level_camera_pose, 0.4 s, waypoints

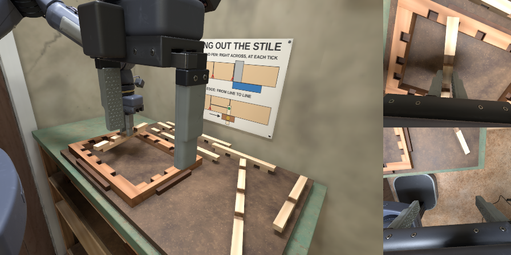R -47 83 191, 0 100 0, 76 0 -65, 110. L -199 246 577, 0 100 1, 91 1 -42, 17. Base. Camera 341, 2 36 93, 100 -5 0
R488521298500600500576500435110 L450562394500600501591501458017 B500500500

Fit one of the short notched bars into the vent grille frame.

L447565398500600500576500436000
